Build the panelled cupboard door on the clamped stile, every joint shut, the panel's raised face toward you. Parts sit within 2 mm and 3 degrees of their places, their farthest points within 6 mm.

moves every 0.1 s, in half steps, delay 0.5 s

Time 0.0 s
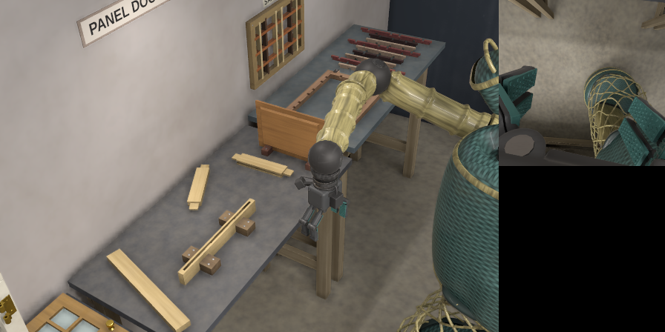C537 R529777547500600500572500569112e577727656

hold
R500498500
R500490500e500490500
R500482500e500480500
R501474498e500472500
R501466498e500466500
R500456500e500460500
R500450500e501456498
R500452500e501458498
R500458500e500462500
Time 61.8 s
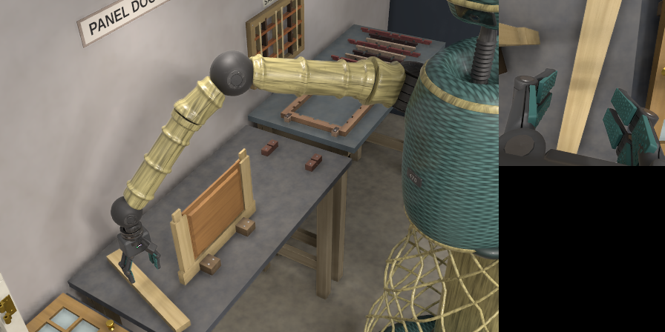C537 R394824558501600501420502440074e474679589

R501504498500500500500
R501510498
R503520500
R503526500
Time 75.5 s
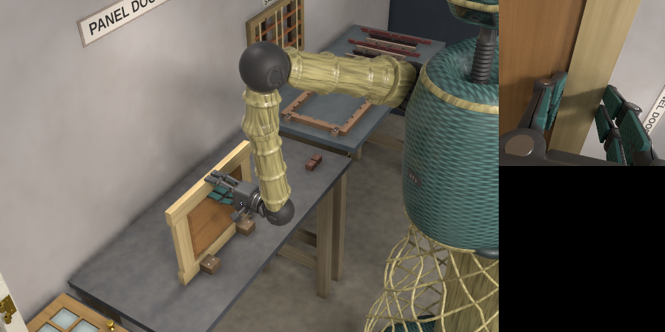C537 R452778598418501557500400501049e494658554

R505500497
R509500492
R519494487
R529486480
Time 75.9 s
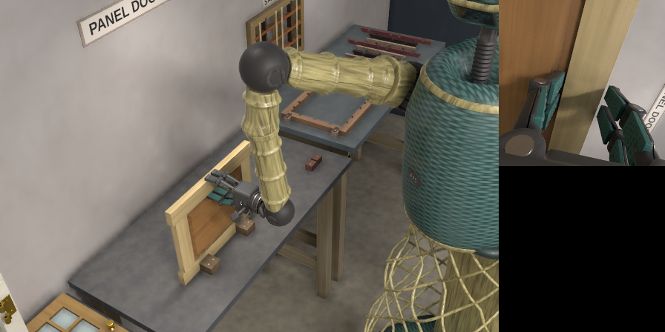C537 R452778598418500557500400501056e494658554

R541474472e522474489
R549464466e527464489
R548458467500500500500
R540460471
R529470480
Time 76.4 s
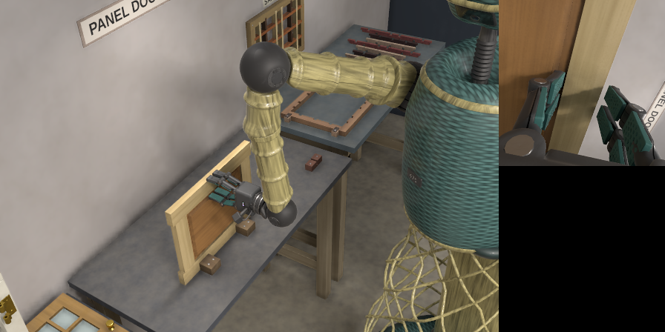C537 R454777596418500557500400501056e495657553

R517482488
R507492495
hold
hold
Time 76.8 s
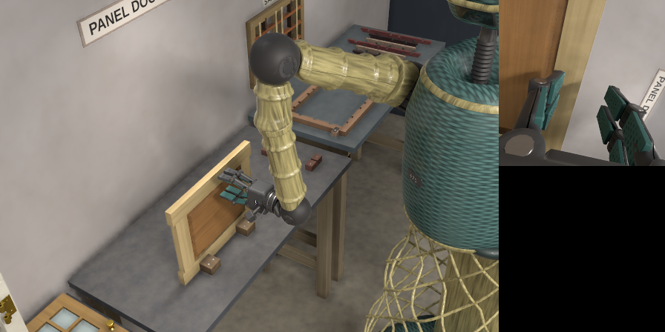C537 R464770589418501557500400501056e501650550

hold
hold
hold
hold
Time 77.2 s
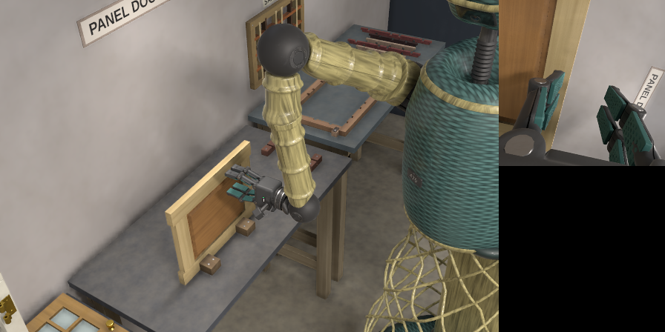C537 R469766586418501557500400501056e505645549

hold
hold
hold
hold
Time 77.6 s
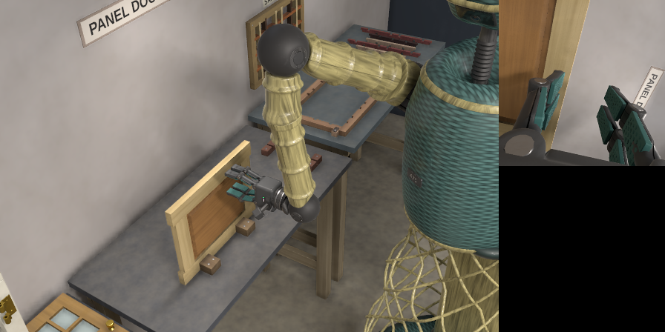C537 R469765586418501557500400501056e505645549

hold
hold
hold
hold
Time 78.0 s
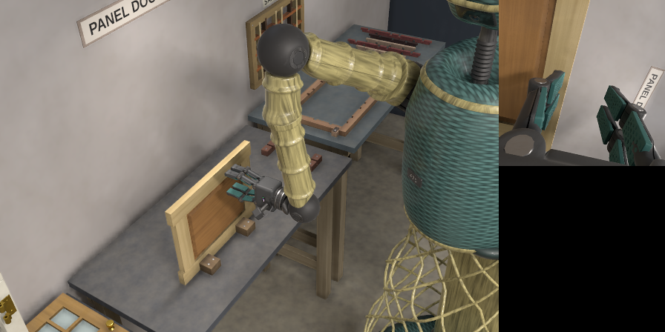C537 R469766586418501557500400501056e505645549

done
